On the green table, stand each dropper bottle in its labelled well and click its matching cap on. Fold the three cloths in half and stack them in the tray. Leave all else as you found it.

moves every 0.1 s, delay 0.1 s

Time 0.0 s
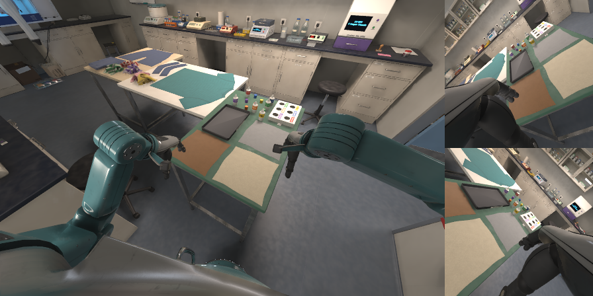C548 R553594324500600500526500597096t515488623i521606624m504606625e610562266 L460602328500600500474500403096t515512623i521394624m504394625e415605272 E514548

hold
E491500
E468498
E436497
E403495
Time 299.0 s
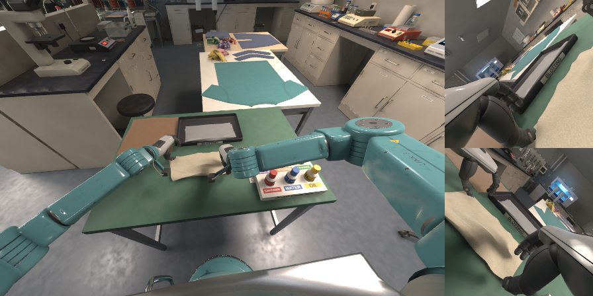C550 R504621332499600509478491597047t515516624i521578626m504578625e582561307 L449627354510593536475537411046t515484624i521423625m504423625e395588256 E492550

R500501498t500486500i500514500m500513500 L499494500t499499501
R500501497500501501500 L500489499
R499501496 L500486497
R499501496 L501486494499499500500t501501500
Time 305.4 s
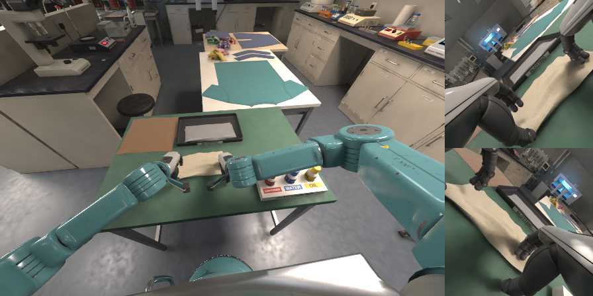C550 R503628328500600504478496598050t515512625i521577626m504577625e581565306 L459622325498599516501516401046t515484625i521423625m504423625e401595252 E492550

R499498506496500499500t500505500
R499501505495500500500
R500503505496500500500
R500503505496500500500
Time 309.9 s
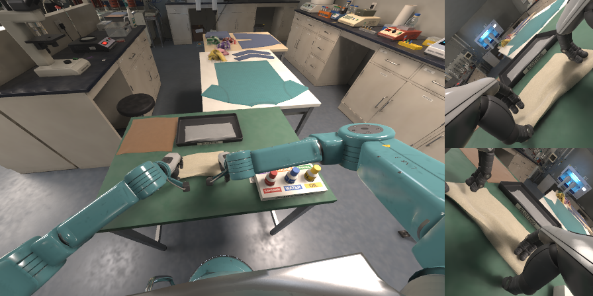C550 R503629327501600498478502598045t515516625i521577625m504576625e580565306 L459624324499600510501510400030t515474624i521430625m504428625e402595253 E492550

R500502499502500501500 L500506498496500499500t500504501
R500501499502500501500m500501501 L500508499
R500501499502500500500 L500509499498500500500
R500501500502500500500 L500508499
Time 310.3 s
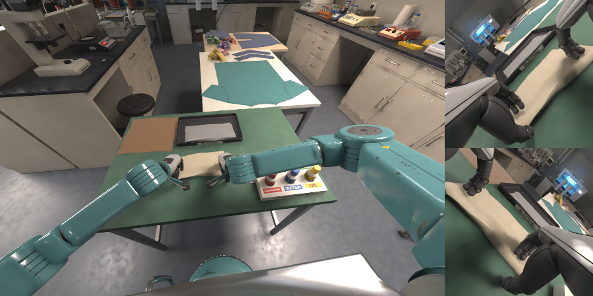C550 R503629327500600501478499598045t515516625i521577625m504576625e581566306 L459627324499600506501506400035t515478625i521428625m504428625e402596253 E492550

Rm500501500 L500505500499500500500
hold
R500501500m500502500
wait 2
Rm500502501 L500501500
R500502500
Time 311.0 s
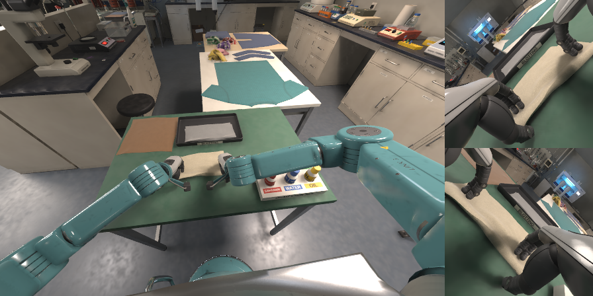C550 R503629327500600502478498598045t515517625i521577625m504576625e581566306 L459628324499600505501505400035t515478625i521428625m504428625e402596253 E492550

L500502500
L500503500
hold
L500502500
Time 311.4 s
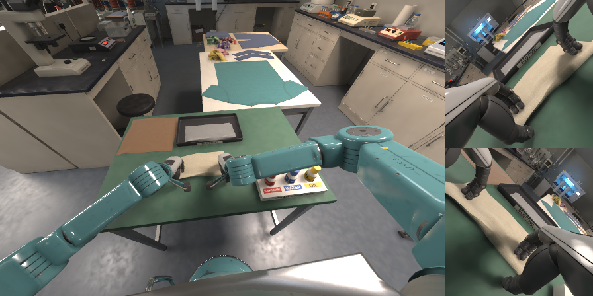C550 R503629327500600503478498598045t515517625i521577625m504576625e581566306 L459629324499600505501505400035t515478625i521428625m504428625e402596252 E492550

L500502501
Rt500501499
Rm500503500
L500501500
R500501500500500500500
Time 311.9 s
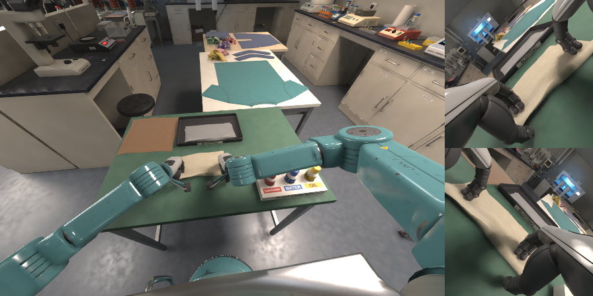C550 R503630327500600503478497598045t515518624i521577625m504577625e580566306 L459630324499600505501505400035t515479625i521428625m504428625e402596253 E492550

Rt500499501 Lt500499499
Rt500504501i500495500m500496501 Lt500493500i500505500m500505500
R500501501501500500500t500510501i500489500m500490501 L500501502t500494500
Rt500512500i500488500m500488500 L500501503501500500500t500495500i500505500m500505500
R500502501501500500500t500509500i500492500 L499501504t500494500i500505500m500505500
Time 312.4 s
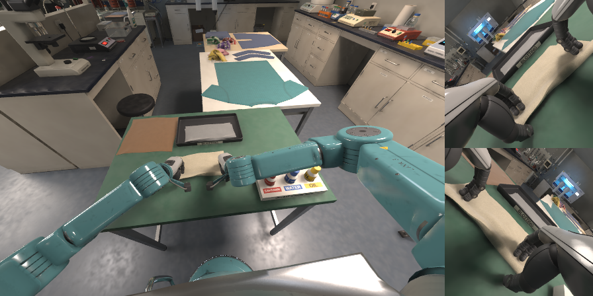C550 R503629327500600504478496598032t515522625i521568625m504570626e580566306 L459630324499600505501505400027t515475625i521433625m504433625e402596253 E492550

R500502502502500500500t500507498i500497499m500498499 L499501503502500500500t500494500i500505500m500505500
R500502503503500500500t501513497i499494498m500497499 L499501503t500498500i500501500m500501500
R500502503503500501500t502519495i499491497m500495498 L499501503502500500500t501492498i500505499m500502499
R500501502503500501500t502516496i499491498 L499502504502500501500t501484495i500509497m500505498
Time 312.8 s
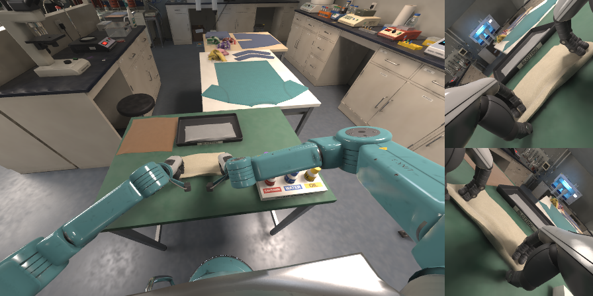C550 R503630328499600506478494597012t516535623i521560624m504564624e581567305 L459629325500600507501507400020t515472625i521437625m504436625e402596252 E492550

R500500501503500500500t501510497m500496499 L500502503502500501500t502481494i499512496m500506498
R500499501503500500500t500505498i500496499m500497499 Lt501487496
R500500501t500505499i500496499m500497500 Lt500494498i500504499
R500502501501500500500 L500501500t500497499i500502499m500501500
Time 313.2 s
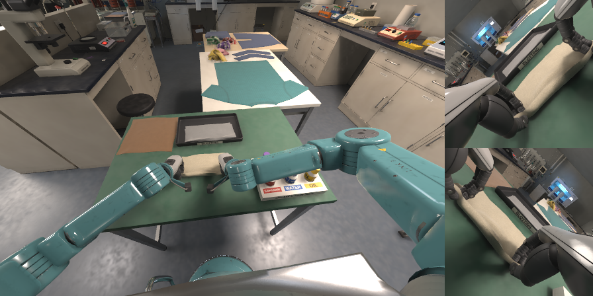C550 R503630328499599510478490597002t517542621i520556623m504560623e581567305 L459630326499600509501509400001t516459621i520445623m504442623e402597252 E492550

Rt500504499 L500502500t500500501i500501500m500500501
Rt500501500i500497500 Lt500502501i500500501m500499501
Rt499499501i500499500m500500501 Lt500503501i500499501
Rt499497501m500501501 Lt500503501m500499501
Rt499496501i501501500 Lt500503501
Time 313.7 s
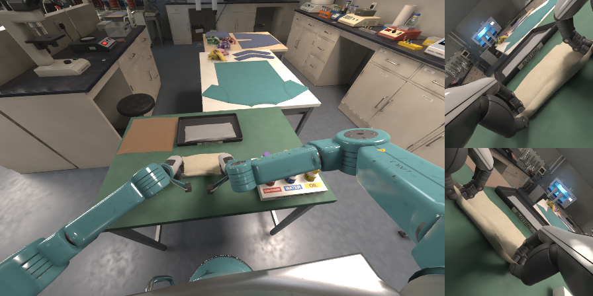C550 R503630329499599511478490597003t516540622i521556624m504559624e580568305 L459630326499600509501509400004t516462623i521444624m504441624e402597252 E492550

Rt499496501i501501501m500501501 Lt499503501i500498501
Ri500502501 Lt499504501
Rt499496502
Lt500503501
Rt500501500i500498499m500499500 Lt500498500i500503499m500501500
Rt500505499i500495499m500498500 Lt500494498i500505498m500502499
Ri500495499
hold
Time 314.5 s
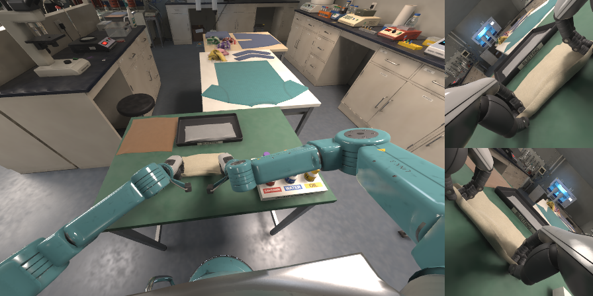C550 R503630329499599511478490597002t516540623i521555624m504558624e580568305 L459630326499600509501509400002t516460622i521445624m504442624e402597252 E492550

Rt500505498i500496499m500498499 Lm500501500
Rm500497499
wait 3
R500500501 L500499500
R500498501 L499497501
R500494502 L499493502501500500500
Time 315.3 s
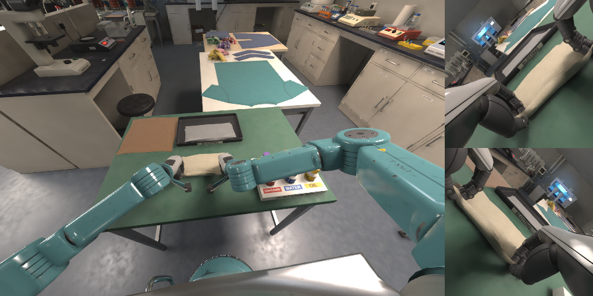C550 R503629329499599510478490597000t516540623i521555624m504556624e580567305 L459630326499600509501509400001t516460622i521445624m504443624e402596252 E492550

R500489503501500501500t500506498 L499489503
R500485505 L500484503
R500483505 L500481504501500500500
R499481505 L500480504
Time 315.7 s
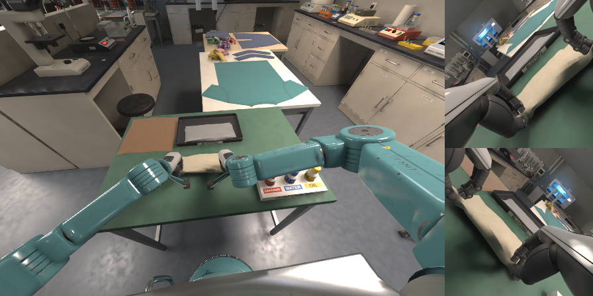C550 R503624330498599511478489597000t516540623i521555624m504556624e581565306 L458624327499599510501510401001t516460622i521445624m504443624e402595254 E492550

R499480505501500500500 L499481504501500500500
R500481506e500487504 L499480504
R500481506501500500500e500487504 L500481504501500500500
R499481506e500488504 L500480505502500500500
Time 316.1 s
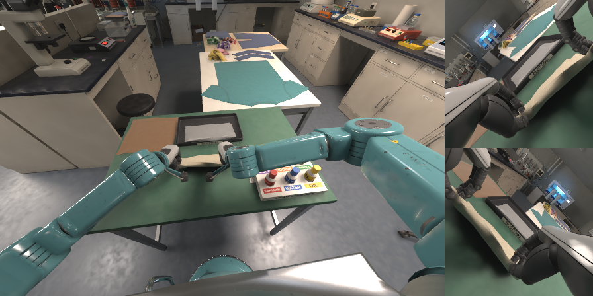C550 R503616333498599512478487597000t516540623i521555624m504556624e582560307 L458616329499599512501512401001t516460622i521445624m504443624e402593258 E492550

R499481506501500500500 L499481505
R499481507502500500500 L499481505501500500500
R499481507 L499481505502500500500
R500482507501500500500 L499481506
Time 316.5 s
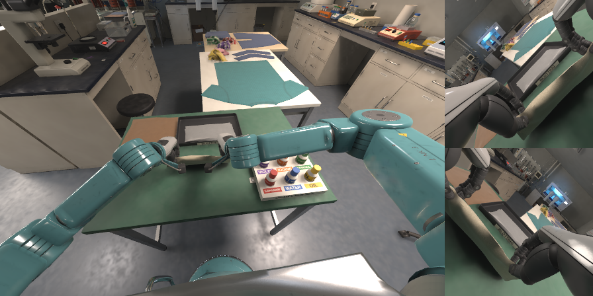C550 R502608336498599514478486597000t516540623i521555624m504556624e582556308 L458607331499599514501514401001t516460622i521445624m504443624e403591261 E492550

R500481507501500500500 L499481506501500501500
R499481507502500501500 L500482506501500501500e500491511
R499482506 L500482505501500500500
R499484506501500500500 L499484505502500500500
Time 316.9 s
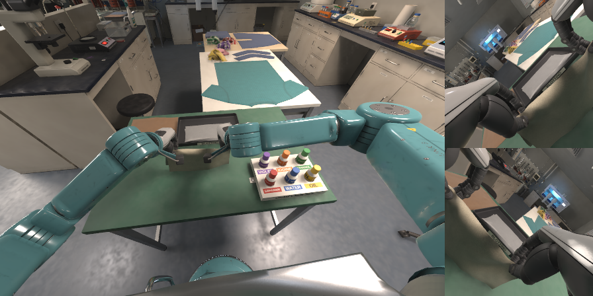C550 R502600338497599516478484596000t516540623i521555624m504556624e582552309 L458600334498599516501516401001t516460622i521445624m504443624e403588266 E492550

R500488505 L499487504
R499492503501500500500 L499491503
R500494502e499494501 L500495501
hold
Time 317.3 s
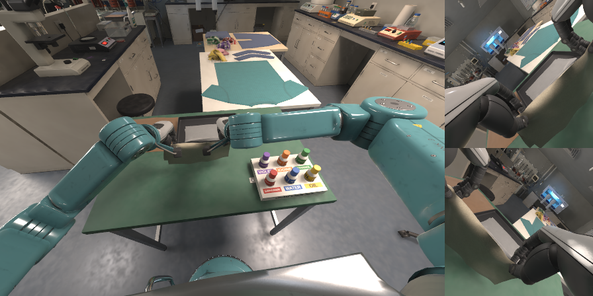C550 R502596340498598517479483596000t516540623i521555624m504556624e582550310 L457596335498599517500517401001t516460622i521445624m504443624e404586268 E492550

L500499500
hold
hold
hold
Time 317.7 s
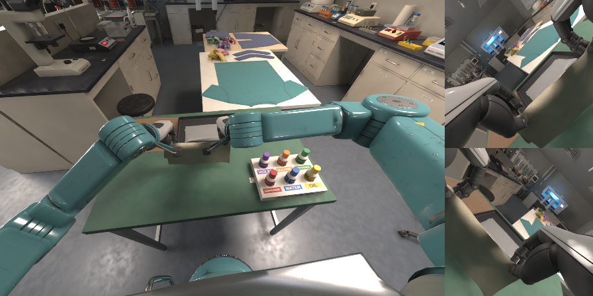C550 R502596340498598517478483596000t516540623i521555624m504556624e582550310 L457596335498599517500517401001t516460622i521445624m504443624e404586268 E492550

hold
hold
hold
hold
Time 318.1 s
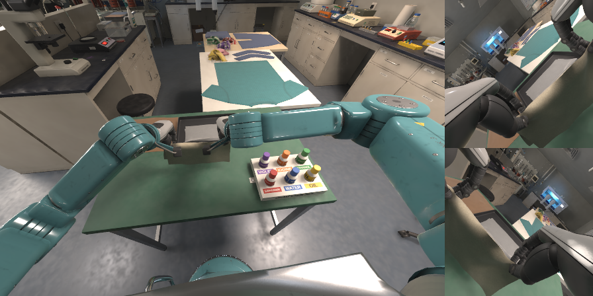C550 R502596340498598517478483596000t516540623i521555624m504556624e582550310 L457596335498599517500517401001t516460622i521445624m504443624e404586268 E492550

hold
hold
hold
hold
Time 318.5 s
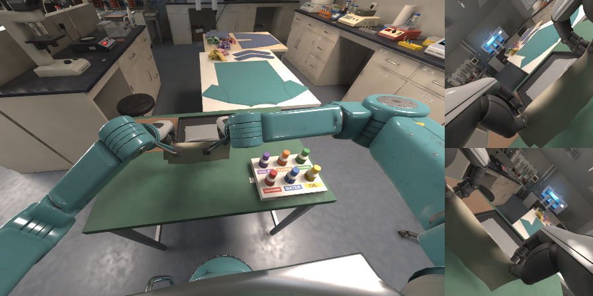C550 R502596340498598517478483596000t516540623i521555624m504556624e582550310 L457596335498599517500517401001t516460622i521445624m504443624e404586268 E492550

hold
hold
hold
hold
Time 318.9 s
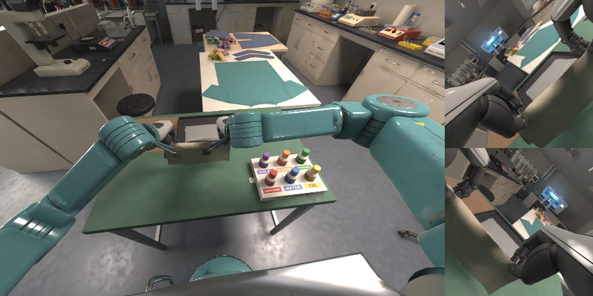C550 R502596340498598517478483596000t516540623i521555624m504556624e582550310 L457596335498599517500517401001t516460622i521445624m504443624e404586268 E492550

hold
hold
hold
hold
